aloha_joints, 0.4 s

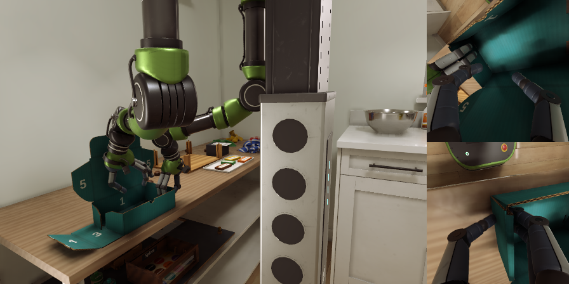R joints -19 -8 83 -21 -85 -61, 370 -126 33, 4 29 -96, 10 95 29, 6, tips 0 -9 141, 12 14 146, -12 14 145. L joints -33 -4 90 -21 -70 -84, 428 -16 109, 3 -44 -90, 60 73 -34, 68, tips 0 34 145, 12 -34 147, -12 -69 147. Torso joints 790. Base. Camera -219 609 407, 46 -87 -18, -88 -47 -3
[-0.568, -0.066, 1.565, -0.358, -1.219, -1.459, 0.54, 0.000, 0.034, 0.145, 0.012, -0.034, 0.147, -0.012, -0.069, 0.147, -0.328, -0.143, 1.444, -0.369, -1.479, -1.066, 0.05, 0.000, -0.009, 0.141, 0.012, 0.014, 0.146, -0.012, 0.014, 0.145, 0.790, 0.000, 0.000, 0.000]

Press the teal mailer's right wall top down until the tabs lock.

[-0.572, 0.027, 1.453, -0.202, -1.296, -1.190, 0.42, 0.000, 0.029, 0.146, 0.012, -0.029, 0.147, -0.012, -0.053, 0.146, -0.326, -0.143, 1.444, -0.368, -1.478, -1.068, 0.00, 0.000, 0.005, 0.134, 0.012, -0.002, 0.139, -0.012, -0.002, 0.138, 0.790, 0.000, 0.000, 0.000]
